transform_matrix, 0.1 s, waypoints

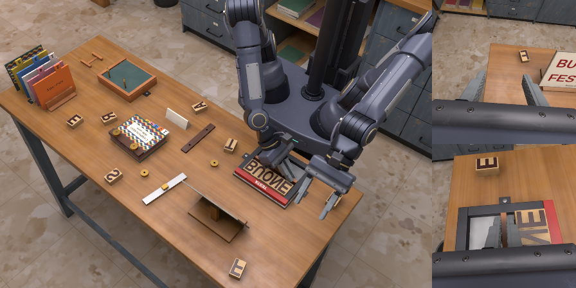R 357 157 37, 0 68 -74, 100 0 0, 9. L 526 300 218, 71 0 -71, 0 -100 0, 61. Base. Camera 1108 479 1143, -49 -41 -77, -64 76 0
right matrix: -0.002 1.000 0.001 0.357 0.737 0.000 0.676 0.157 0.676 0.002 -0.737 0.037; gripper: 0.009
left matrix: 0.706 0.004 0.708 0.526 0.005 -1.000 0.000 0.300 0.708 0.004 -0.706 0.218; gripper: 0.061
base: 0.000 0.000 0.000

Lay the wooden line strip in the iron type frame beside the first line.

right matrix: -0.002 1.000 0.001 0.357 0.736 0.001 0.677 0.157 0.677 0.002 -0.736 0.036; gripper: 0.000
left matrix: 0.706 0.004 0.708 0.525 0.005 -1.000 0.000 0.301 0.708 0.004 -0.706 0.218
base: 0.000 0.001 0.000
